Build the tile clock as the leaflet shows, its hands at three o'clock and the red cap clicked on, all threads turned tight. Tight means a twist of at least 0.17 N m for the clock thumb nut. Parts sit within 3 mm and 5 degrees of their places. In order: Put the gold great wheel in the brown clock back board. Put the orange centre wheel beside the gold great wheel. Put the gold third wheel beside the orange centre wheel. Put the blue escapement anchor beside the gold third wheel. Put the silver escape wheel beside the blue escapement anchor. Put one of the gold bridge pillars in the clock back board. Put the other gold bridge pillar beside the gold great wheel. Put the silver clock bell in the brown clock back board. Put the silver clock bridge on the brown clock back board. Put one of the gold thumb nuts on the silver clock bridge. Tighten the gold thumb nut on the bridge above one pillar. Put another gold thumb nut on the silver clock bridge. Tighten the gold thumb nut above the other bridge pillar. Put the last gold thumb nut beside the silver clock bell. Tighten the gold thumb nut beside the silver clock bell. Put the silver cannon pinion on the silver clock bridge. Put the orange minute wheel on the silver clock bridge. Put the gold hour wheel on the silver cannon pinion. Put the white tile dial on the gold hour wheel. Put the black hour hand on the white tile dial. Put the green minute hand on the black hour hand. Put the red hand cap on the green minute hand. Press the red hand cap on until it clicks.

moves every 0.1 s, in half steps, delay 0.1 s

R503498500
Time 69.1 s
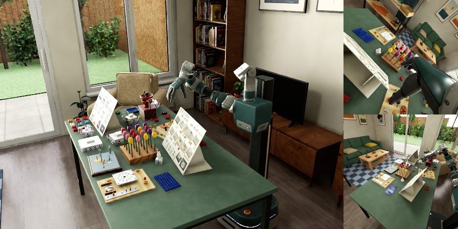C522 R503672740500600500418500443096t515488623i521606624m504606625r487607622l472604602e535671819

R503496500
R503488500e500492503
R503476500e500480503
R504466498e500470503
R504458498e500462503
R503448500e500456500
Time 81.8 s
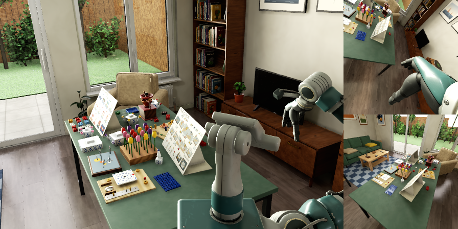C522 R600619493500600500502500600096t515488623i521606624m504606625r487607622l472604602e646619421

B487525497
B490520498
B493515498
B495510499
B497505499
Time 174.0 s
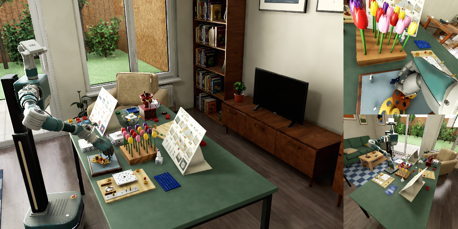C522 R391738674510597524596497473009t515529624i515564625m506543574r490540566l478540558e314650617

R499408502
R502396501
R500390503l500499501
R499390502e469476488
R499402502498500499500e475480490
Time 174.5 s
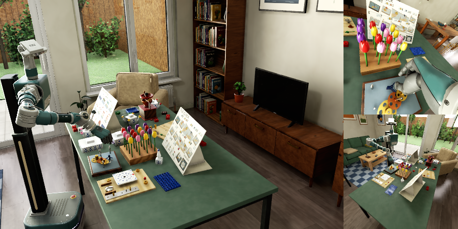C522 R391715674510597524596497472009t515529624i515564625m506543574r490540566l479539559e306644613

R499418502e483482496
R499444502
R499464502
R499484502
hold
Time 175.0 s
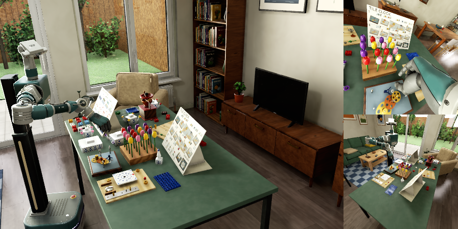C522 R391697674510597523596496473009t515529624i515564625m506543574r490540566l478539560e303640612

hold
hold
B503501501
B509504505
B519508510
B529513516
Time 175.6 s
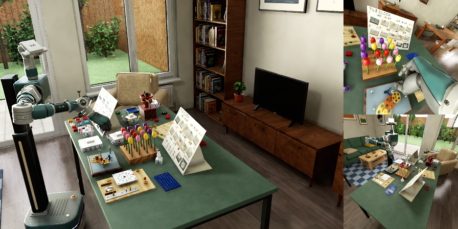C522 R392696675510597524596496473009t515529624i515564625m506543574r490540566l478539560e304640613

B539517520
B546520524
B551522526
B553524528
B553525528
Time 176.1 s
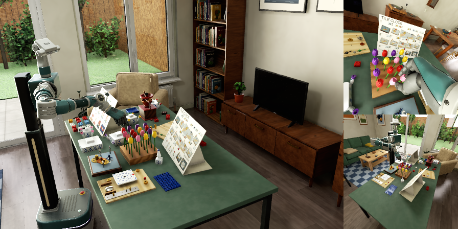C522 R415696697509597524598496480009t515529624i515564625m506543574r490540566l478539560e332640628

B552524528
B549522526
B544519523
R496498499 B536516519
B528513515
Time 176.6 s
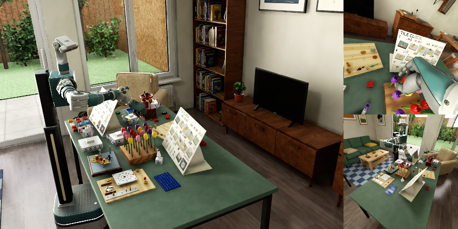C522 R443696728506597525599497490009t515529624i515564625m506543574r490540566l478539560e366640651

B519509510
B509504505
hold
hold
hold
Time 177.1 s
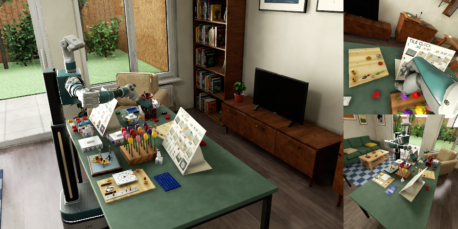C522 R451696739505597525600496493009t515529624i515564625m506543574r490540566l478539560e376640659

hold
hold
hold
hold
hold
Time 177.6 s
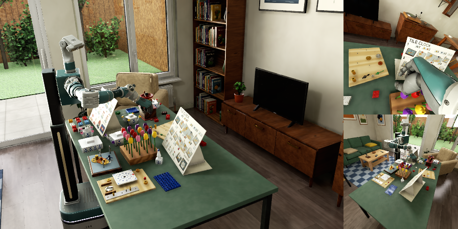C522 R450696739505597525600496493009t515529624i515564625m506543574r490540566l478539560e377640659

R498488503
R503476507t500498500i500502500
R521464519500502500500
R542462534500506500500
R567472554500508500500
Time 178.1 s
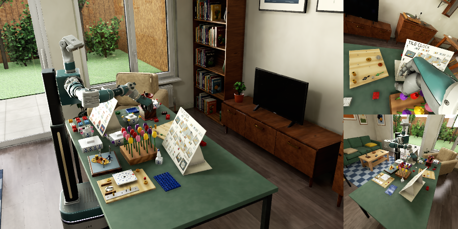C522 R452692740505597525600496492011t515528624i515565625m506543574r490540566l478539560e379639661

R582490567500510500500e579468572
R589498572500510500500e582472586
R590500570500510500500e575478591
R590498570501510498500e567486593
R590500570500512497500e562494599
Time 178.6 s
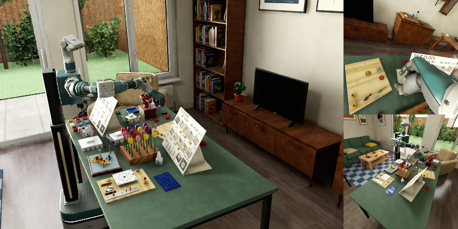C522 R474689756506597525599498484012t515527624i515566625m506543574r490540566l478539560e398631680

R590504570500512497500e557506603
R587516568501510498500e551512606
R572544557501508498500
R555574543500508497500
R530600523
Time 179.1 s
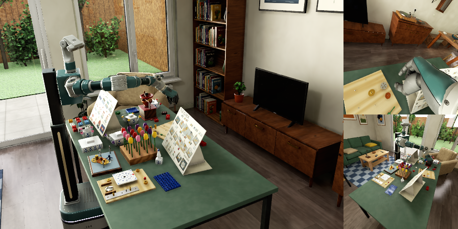C522 R497692773509597525597497476012t515527624i515566625m506543574r490540566l478539560e412632706

R511612508
R498616499e510560524
R497614498500500500500e504560525
R494604501e502556526
R494590501e500552524
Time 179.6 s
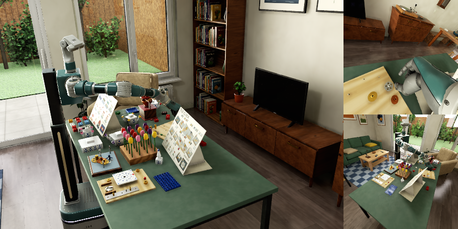C522 R501720776510597524596497474012t515527624i515566625m506543574r490540566l478539560e416647716

R496562499e499538519
R496538499e500526514
R497514500
hold
hold
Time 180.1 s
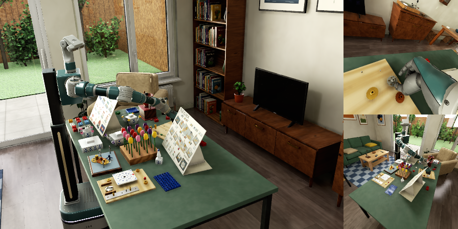C522 R501736776510597524596497474012t515527624i515566625m506543574r490540566l478539560e416655720

hold
R497498500
hold
R496498499
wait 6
R498506503
R500514507
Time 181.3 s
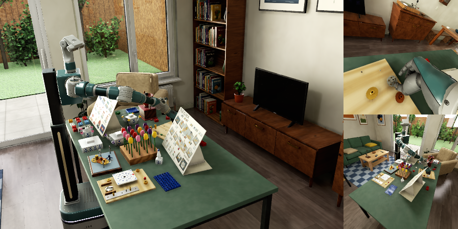C522 R501736776510597524596497474012t515527624i515566625m506543574r490540566l478539560e416655719

R501526513
R501530516
R499528512
R500516507
R498508503
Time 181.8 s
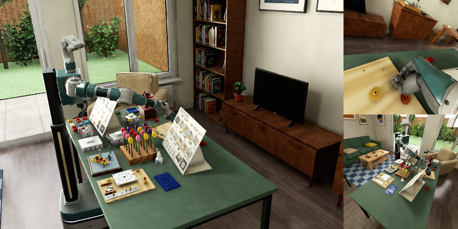C522 R502742779510597524596497474012t515527624i515566625m506543574r490540566l478539560e416660724

hold
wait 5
R496498499
Rt501503500i500499500
Rt500505500i500497500
R497498500t500505500i500497500
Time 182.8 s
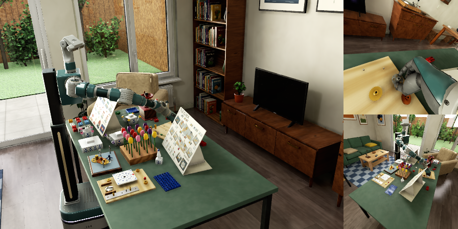C522 R502743779510597524596497474011t515528624i515565625m506543574r490540566l478539560e416661725

Rt500504500i500496500
Rt500499500i500496500
Ri500496500
Ri500496500
Ri500496500
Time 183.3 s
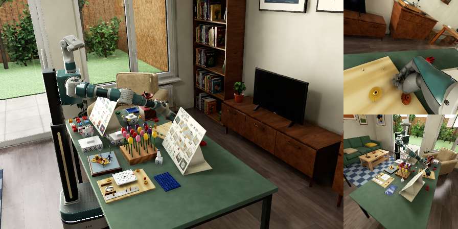C522 R502743779510597524596497474005t515531624i516560625m506543574r490540566l478539560e416661725

Ri500496500
Ri500495500
Rt500501500i500497500
Rt501505499i501496498m500500499r500500499l500501499
Rt501506499i501495498m500500497r500500497l501500497
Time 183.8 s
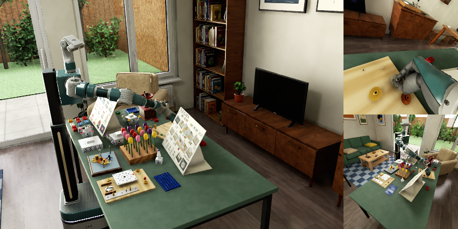C522 R502743779510597524596497474004t515530624i516555626m506543574r490540566l478539560e416661725

Rt501507499i501494498l501500497
Rt500505499i500496499m500500497r500500497l501500497
Rm500500497r500500497
Ri501495498l500501498
R497496500r500501498
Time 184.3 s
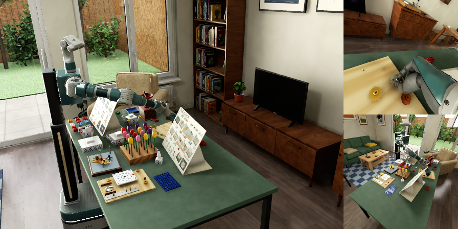C522 R502743779510597524596497474002t515532624i516555626m506543570r490540562l479539556e416661725

R497488500
R497474500
R497450500
R497426500e502456480
R497404500e502440477
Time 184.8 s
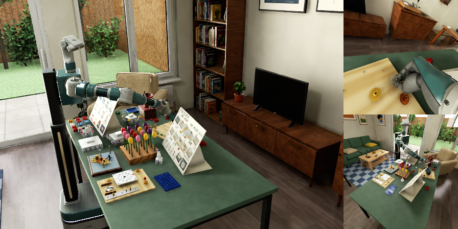C522 R502738779510597524596497474002t515532624i516555625m506543569r490541561l479540555e416658723

R497392500e500440476
R495388497e497444469
R490386493500498500500e492444465
R481388485500494500500e490442459
R472394473500490500500t501505499m500500499e485444448
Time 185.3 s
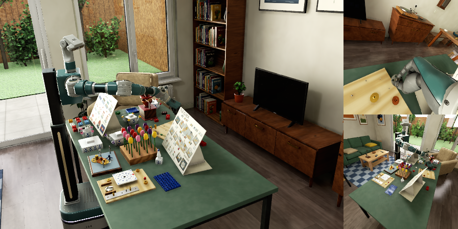C522 R501711778510596524597497474002t515532624i516555625m506543569r490541561l479540555e416643715

R461402461500486500500t501506499
R451412451500482500500i501495499m500501498r500501499l500500499
R439430441500478500500
R430446432500476503500i501494498r500500499
R425464426500472503500
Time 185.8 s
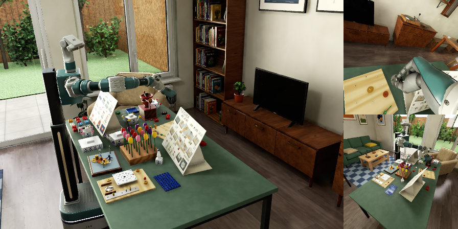C522 R491688767507596525599496487002t515533625i517556626m506544567r490542560l478540554e408631695

R423474425500470500500e434506403
R420486422500470500500e425516404
R420494422500472500500e422524412
R421500421499472502500e418530418
R421500421499470502500
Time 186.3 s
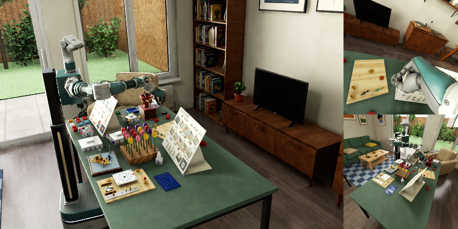C522 R471682747500597526599496512002t515533625i517555625m506544567r490541560l478540554e390633670

R421500421500470503500
R421498421502472501500
R421498421500472500500
R421498421499470502500
R421498421499470502500
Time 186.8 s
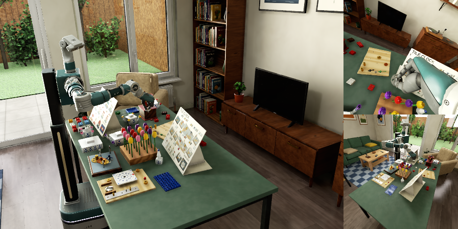C522 R450682726493597525593497537002t515533625i517555625m506544567r490541559l478540554e366643654

R421498421499472502500e412544476
R421500421499472502500e418544482
R421500421499470502500e425544489
R421500421499470502500e433540495
R421500421499470502500
